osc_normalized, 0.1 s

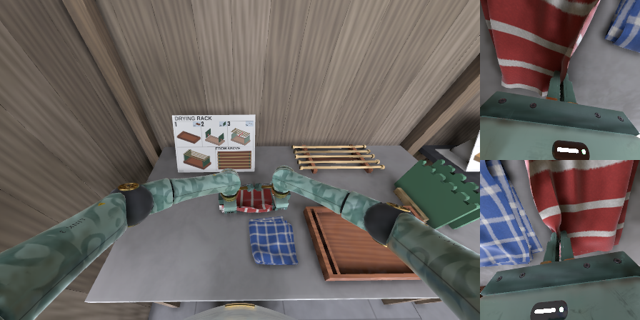R 491 -155 15, 4 1 -100, 100 8 4, 5. L 477 41 14, 4 1 -100, -100 -8 -4, 3. Base. Head 0 44. Camera 116 0 664, 72 0 -69, 0 -100 0

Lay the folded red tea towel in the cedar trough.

[0.004, 0.001, 0.008, 0.000, 0.000, 0.000, 1.00, 0.001, 0.006, 0.006, 0.000, 0.000, 0.000, 0.98, 0.000, 0.000, 0.000, 0.000, 0.000]
